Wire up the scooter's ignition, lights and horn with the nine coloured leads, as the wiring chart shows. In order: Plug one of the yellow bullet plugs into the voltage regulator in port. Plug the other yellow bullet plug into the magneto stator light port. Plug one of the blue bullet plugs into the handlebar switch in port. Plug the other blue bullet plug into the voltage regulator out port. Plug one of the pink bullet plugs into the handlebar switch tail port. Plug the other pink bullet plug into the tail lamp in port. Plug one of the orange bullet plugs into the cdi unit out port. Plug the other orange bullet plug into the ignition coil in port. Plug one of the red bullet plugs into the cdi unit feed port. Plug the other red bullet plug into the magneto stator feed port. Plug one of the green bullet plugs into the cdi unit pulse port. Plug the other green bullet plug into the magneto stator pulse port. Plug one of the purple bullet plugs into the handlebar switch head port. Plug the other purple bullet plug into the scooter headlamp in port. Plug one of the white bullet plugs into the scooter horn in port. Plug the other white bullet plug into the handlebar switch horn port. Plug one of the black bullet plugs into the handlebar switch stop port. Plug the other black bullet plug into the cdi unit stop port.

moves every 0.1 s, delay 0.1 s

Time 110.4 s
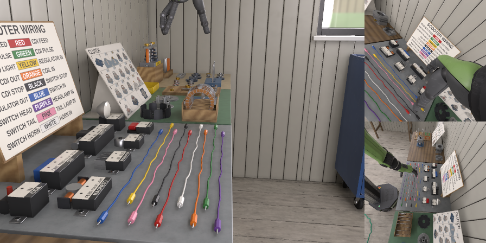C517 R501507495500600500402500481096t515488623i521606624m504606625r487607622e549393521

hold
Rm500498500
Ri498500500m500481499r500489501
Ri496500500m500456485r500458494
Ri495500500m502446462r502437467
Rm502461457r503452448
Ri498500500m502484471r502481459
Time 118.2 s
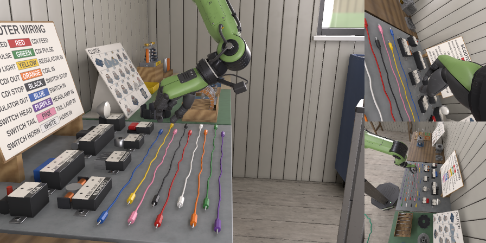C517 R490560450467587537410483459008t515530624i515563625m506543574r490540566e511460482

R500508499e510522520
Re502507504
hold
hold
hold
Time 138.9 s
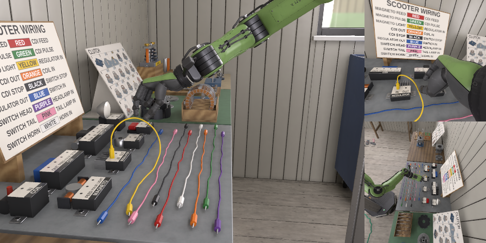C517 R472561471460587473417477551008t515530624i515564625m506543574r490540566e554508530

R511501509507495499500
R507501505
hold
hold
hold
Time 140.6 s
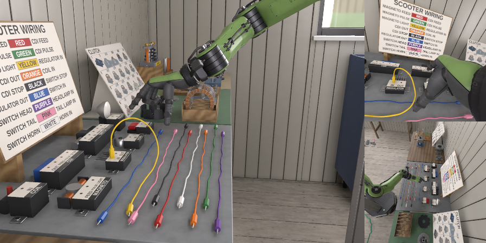C517 R476562475462589477414474544071t515488623i515606624m506543574r490540566e553501534

B522500521
B537501536
R497502494 B549502548
R498502493501499500500 B556503555
B557503555
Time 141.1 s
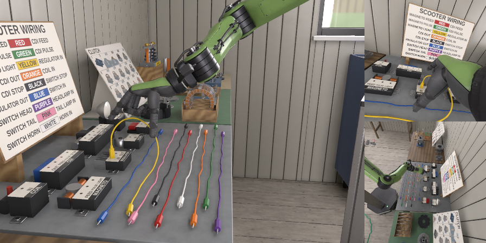C517 R467562441465589473409474534071t515488623i515606624m506543574r490540566e540501513

R502499500500500500500 B552503550
B543502540
R501498503 B530501527
B515501513
R501498505
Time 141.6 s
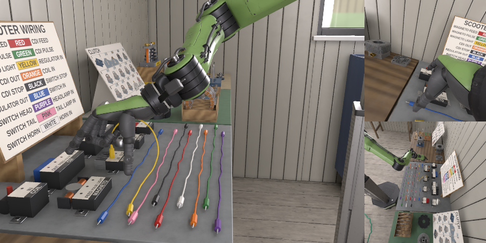C517 R461562392469590468405474519071t515488623i516606624m506543574r490540566e521501473

hold
hold
hold
hold
R503508501500496498500t500511501i499494501 B500500500
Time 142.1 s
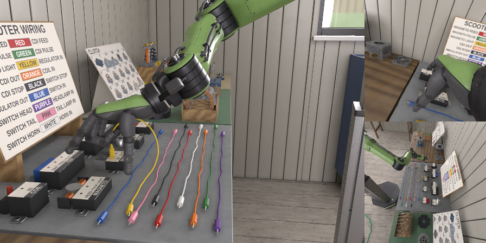C517 R462562393469589468405474519071t515488623i516606624m506543574r490540566e521501471

R507515505499491497500t500516501i499489502
R510521508498488494500t500514498i500487501
R511525508498486493500t500510492i500487494
R512526508497486491500t501511484i500489489
R513524509495487490500t501509485i501489483
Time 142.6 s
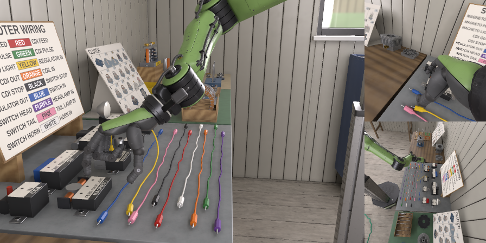C517 R466572396484591461401483501041t515508619i515586622m506543574r490540566e520497475

R512521509495489491500t501511490i502490488
R511517508495492492500t501511496i502490494
R509513507495494493500t501512499i501490499
R506510505495496494500t499500500i500498500
R503506503497498497500t500504498i501494497m500500497r500500498
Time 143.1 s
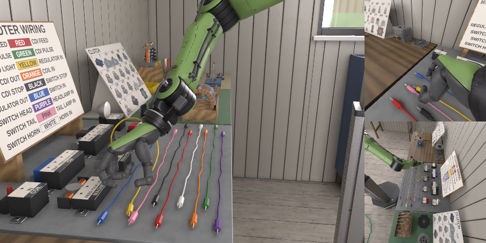C517 R473581400505587451401497486016t517526606i517569608m506543574r490540566e522496478

Rt501500500i500496500m499500500r500500501
Rt500502501m500500501r500500501
Rt500502501
R500500500t500506498i501494498m500500499r500500498
R499505500499499501500t500501499i500498499m500501500r500500499
